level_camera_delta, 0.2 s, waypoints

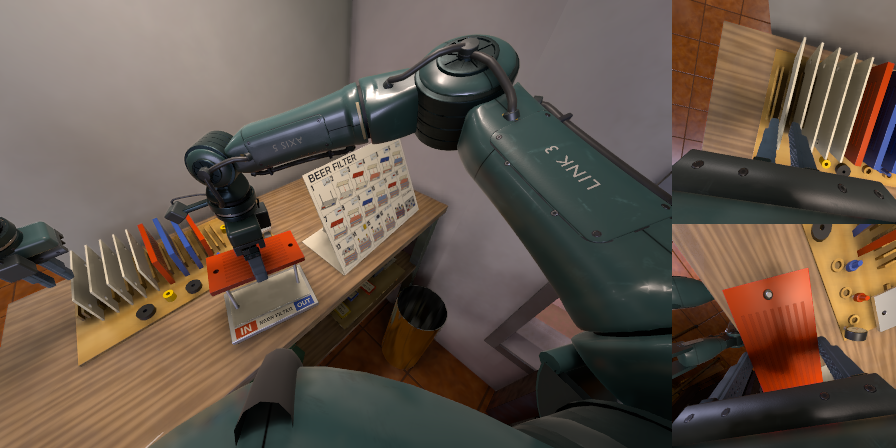R -161 348 287, 0 100 1, -47 0 89, 87. L -548 371 257, -18 96 19, 73 0 69, 16. Base. Camera 503, 0 67 74, 100 0 0

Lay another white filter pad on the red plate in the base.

R500499500500500500492 L501502500
